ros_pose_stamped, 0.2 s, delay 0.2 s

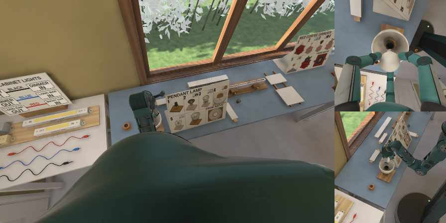R 442 -11 1054, 0 0 -100, -96 29 0, 45, tips 0 -32 152, 26 15 152, -26 15 152. Base. Camera 92 -17 1710, 44 -13 -89, -28 -96 0
pose: {position: {x: 0.4418, y: -0.0114, z: 1.0541}, orientation: {x: 0.596, y: -0.803, z: 0.001, w: 0.000}}
gripper: {position: 0.0446}
thumb: {thumb_x: 0.0000, thumb_y: -0.0316, thumb_z: 0.1521}
index: {index_x: 0.0261, index_y: 0.0151, index_z: 0.1520}
middle: {middle_x: -0.0260, middle_y: 0.0150, middle_z: 0.1521}
base: {forward: 0.0000, left: 0.0000, turn_left: 0.000}

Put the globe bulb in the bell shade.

pose: {position: {x: 0.4416, y: -0.0113, z: 1.0236}, orientation: {x: 0.596, y: -0.803, z: 0.002, w: 0.001}}
gripper: {position: 0.0296}
thumb: {thumb_x: 0.0000, thumb_y: -0.0229, thumb_z: 0.1496}
index: {index_x: 0.0153, index_y: 0.0087, index_z: 0.1481}
middle: {middle_x: -0.0156, middle_y: 0.0083, middle_z: 0.1482}
